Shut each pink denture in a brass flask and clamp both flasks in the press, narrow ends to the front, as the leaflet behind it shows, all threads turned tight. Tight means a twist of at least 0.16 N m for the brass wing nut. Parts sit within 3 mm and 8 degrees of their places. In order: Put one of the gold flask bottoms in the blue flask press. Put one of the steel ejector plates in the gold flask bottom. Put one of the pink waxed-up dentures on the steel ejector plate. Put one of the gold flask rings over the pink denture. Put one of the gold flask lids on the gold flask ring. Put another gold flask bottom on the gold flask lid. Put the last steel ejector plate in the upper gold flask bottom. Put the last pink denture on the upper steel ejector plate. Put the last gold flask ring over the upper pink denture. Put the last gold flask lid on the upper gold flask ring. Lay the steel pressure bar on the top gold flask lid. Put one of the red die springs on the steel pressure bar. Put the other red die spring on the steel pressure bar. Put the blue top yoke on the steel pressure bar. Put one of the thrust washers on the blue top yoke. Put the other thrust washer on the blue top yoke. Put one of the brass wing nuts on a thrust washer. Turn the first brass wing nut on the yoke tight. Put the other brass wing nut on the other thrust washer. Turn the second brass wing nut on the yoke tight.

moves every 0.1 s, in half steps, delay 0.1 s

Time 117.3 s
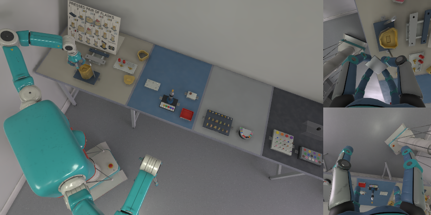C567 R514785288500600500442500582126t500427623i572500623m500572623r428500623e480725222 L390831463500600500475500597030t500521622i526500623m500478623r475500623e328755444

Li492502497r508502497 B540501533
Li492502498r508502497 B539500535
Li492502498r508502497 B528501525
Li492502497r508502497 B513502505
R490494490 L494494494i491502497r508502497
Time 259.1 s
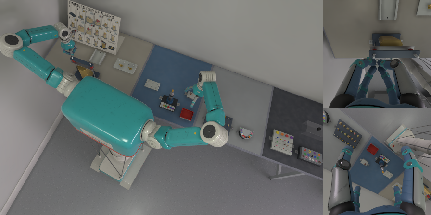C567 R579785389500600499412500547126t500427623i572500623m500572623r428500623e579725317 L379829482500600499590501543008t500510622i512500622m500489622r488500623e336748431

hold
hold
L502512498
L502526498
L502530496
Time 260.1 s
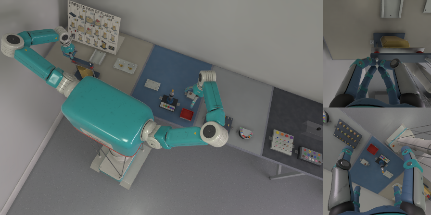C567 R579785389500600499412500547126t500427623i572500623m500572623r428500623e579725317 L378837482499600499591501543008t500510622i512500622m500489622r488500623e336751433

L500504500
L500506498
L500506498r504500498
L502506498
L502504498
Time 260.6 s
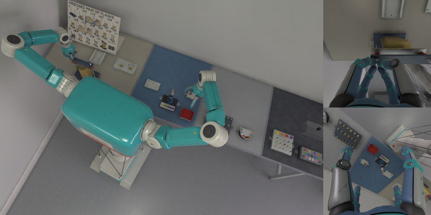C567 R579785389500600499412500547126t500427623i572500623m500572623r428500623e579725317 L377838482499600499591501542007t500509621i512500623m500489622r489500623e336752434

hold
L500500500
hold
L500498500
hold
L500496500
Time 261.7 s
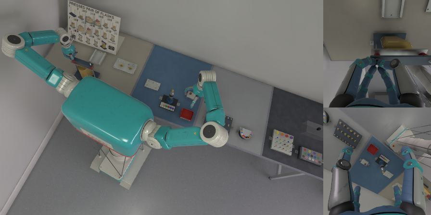C567 R579785389500600499412500547126t500427623i572500623m500572623r428500623e579725317 L378840482499600499591501542007t500509621i512500623m500489622r489500622e336752434

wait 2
Lt500501500i497500498m500502499r502500499
Lt500506501i502500499m500497500r497500500
Lt500511502i508500500m500490501r490500501
L500498500t500512502i511500501m500488501r488500501
Lt500508501i509500501
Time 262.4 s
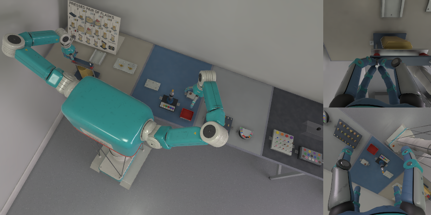C567 R579785389500600499412500547126t500427623i572500623m500572623r428500623e579725317 L378840482499600499591501542015t500515622i514500622m500487622r487500622e336753434

hold
hold
hold
L500494498
L500484498
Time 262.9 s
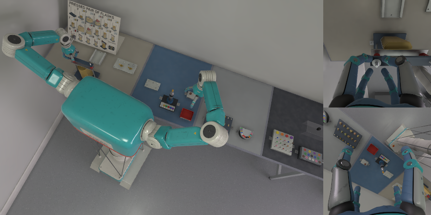C567 R579785389500600499412500547126t500427623i572500623m500572623r428500623e579725317 L378840482499600499591501542032t500523623i523500623m500477623r477500623e336753434

L506468500
L520452504
L548454510500502500500
L582478517
L606506521500504500500
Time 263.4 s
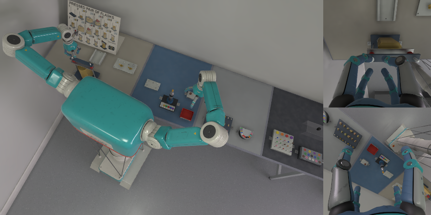C567 R579785388500600499412500547126t500427623i572500623m500572623r428500623e579725317 L385831483499600499591501542032t500523623i523500623m500477623r477500623e337752435

L616528523500506500500
L618542523500508500500
L618550521500510500500
L614552521500510500500
L614554521500512500500
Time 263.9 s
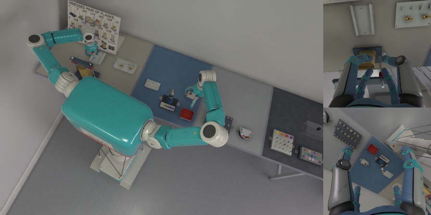C567 R579785389500600499412500547126t500427623i572500623m500572623r428500623e579725317 L416842490499600499593501536032t500523623i523500623m500477623r477500623e350778457

L614554519500514500500
L614554519502514500500
L614554521502512498500
L614554521500512498500
L614554519500510498500
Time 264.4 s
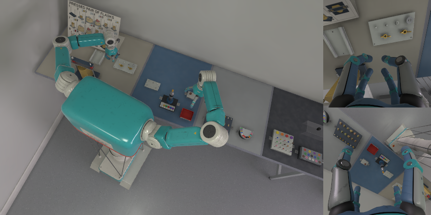C567 R579785389500600499412500547126t500427623i572500623m500572623r428500623e579725317 L447857496499600499597501525032t500523623i523500623m500477623r477500623e378796470

L614554519502508500500
L606550519502508500500
L594544517
L576536513
L556526510502502500500
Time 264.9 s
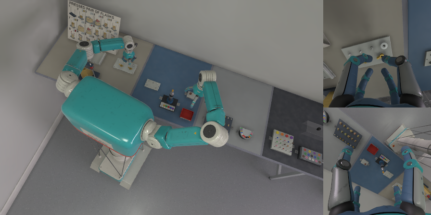C567 R579785389500600499412500547126t500427623i572500623m500572623r428500623e579725317 L475871501499600499598501518032t500523623i523500623m500477623r477500623e410804471

L534514506
hold
hold
L498498500
hold
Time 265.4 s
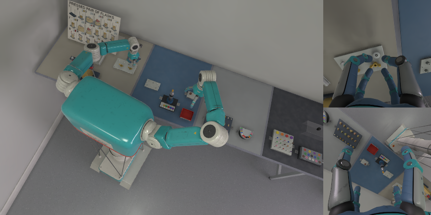C567 R579785389500600499412500547126t500427623i572500623m500572623r428500623e579725317 L481874503499600499598501517032t500523623i523500623m500477623r477500623e421805469

L500498498
L498506498
L496528500
L498546502
L500550500
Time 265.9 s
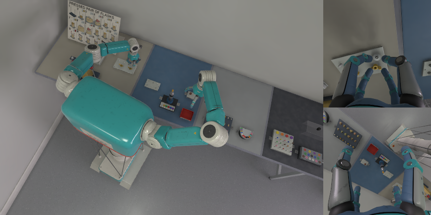C567 R579785389500600499412500547126t500427623i572500623m500572623r428500623e579725317 L481879503499600499598501517032t500523623i523500623m500477623r477500623e422807468

L500542498
L498530498500500498500
L498516500
L500506498
L500502498t500501500
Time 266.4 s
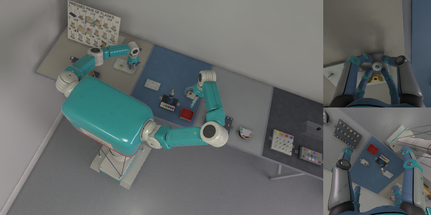C567 R579785389500600499412500547126t500427623i572500623m500572623r428500623e579725317 L481887503499600499598501517032t500522623i523500623m500477623r477500623e426811465

hold
Li501500501
L500498498t500496500i496500501m500504500r505500500
L498494498
L498492496t500495500i495500500m500505500r505500500
Lt500496500i495500500m500505500r504500500
Lt500497499i494500498m500504498r505500498
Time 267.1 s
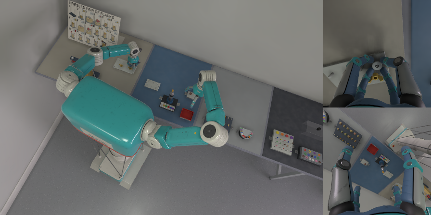C567 R579785389500600499412500547126t500427623i572500623m500572623r428500623e579725317 L481887503499600499598501517023t500518623i519500623m500481623r482500623e425811465

Lt500499500i498500500m500502500r502500500
L500496500t500498499i496500498m500503499r504500498
Lt500497499i495500498m500504499r505500498
hold
hold
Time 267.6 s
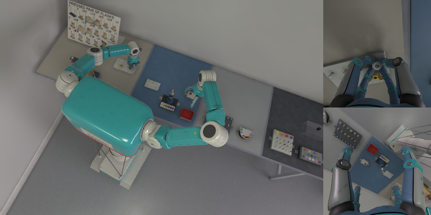C567 R579785389500600499412500547126t500427623i572500623m500572623r428500623e579725317 L481887503499600499598501517018t500515622i515500623m500484622r484500623e425810465

L500492498
L500480498
L496456498
L488428496
L470410488500498500500
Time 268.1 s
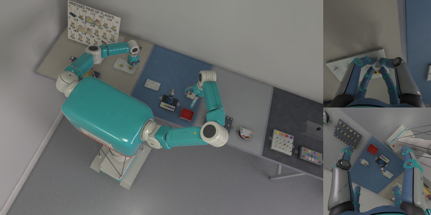C567 R579785389500600499412500547126t500427623i572500623m500572623r428500623e579725317 L481880503499600499598501517018t500515622i515500623m500484622r485500623e423809467

L444402476500496500500
L418406463500492500500
L402420455498490500500
L392430451498488502500
L388430449498486502500
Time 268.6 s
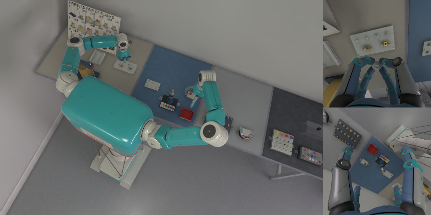C567 R579785389500600499412500547126t500427623i572500623m500572623r428500623e579725317 L462857494500600500597500524018t500515622i515500623m500484622r485500623e397799473

L388432449498484500500
L388434449498484500500
L388434449498484502500
L390434449498486502500
L394436451498490500500
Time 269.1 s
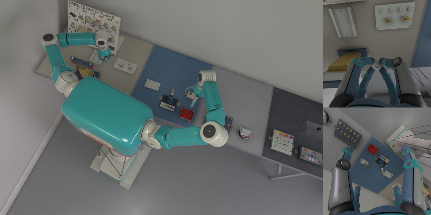C567 R579785389500600499412500547126t500427623i572500623m500572623r428500623e579725317 L432839481499600500593501537018t500515622i515500623m500484622r485500623e365786467

L402444455500492500500
L418462461500494500500
L442488474
L468506486
L486506494
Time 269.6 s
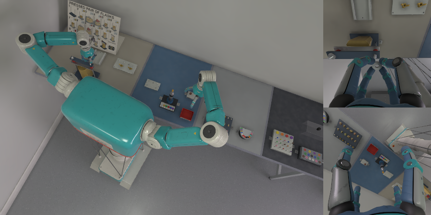C567 R579785389500600499412500547126t500427623i572500623m500572623r428500623e579725317 L411830471499600500591501542018t500515622i515500623m500484622r485500623e344768450

hold
L500498500
hold
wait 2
L500498500
L500498500
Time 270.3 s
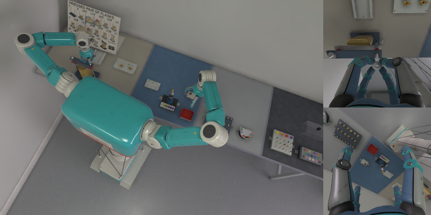C567 R579785389500600499412500547126t500427623i572500623m500572623r428500623e579725317 L410831470499600499591501542018t500515622i515500623m500484622r485500623e342767449

hold
L500498500
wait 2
L500510500
L500526500
L498532500
L498526500
